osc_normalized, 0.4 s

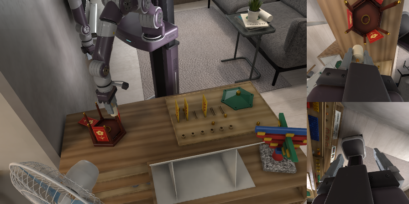R 329 -117 170, 0 -1 -100, 0 -100 1, 94. L 494 398 234, 0 2 -100, -81 -58 -1, 35. Base. Camera 769 1152 996, -40 -60 -70, -77 63 -10

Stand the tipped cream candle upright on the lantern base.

[0.000, 0.000, 0.000, 0.000, 0.000, 0.000, -1.00, 0.190, -0.434, -0.216, -0.008, -0.002, 0.164, 0.47, 0.000, 0.000, 0.000]
